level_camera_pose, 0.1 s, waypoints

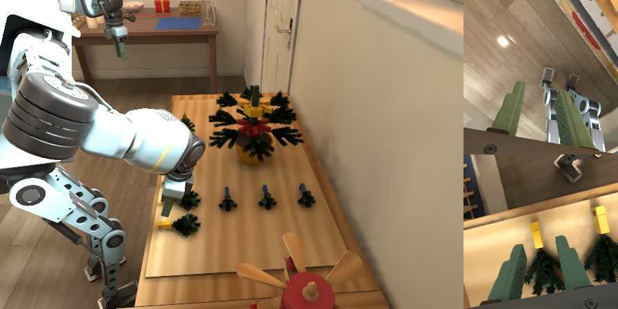R -172 607 567, -32 95 -1, -5 -1 100, 34. L -462 456 1282, 0 100 -1, 64 0 -77, 34. Base. Camera 700, 0 61 79, 100 0 0
R457652392468595499495499600034 L384614570500600499564500423034 B500500500

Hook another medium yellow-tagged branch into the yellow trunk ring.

R456654390468595499495500600034 L384614570500600500563500422034
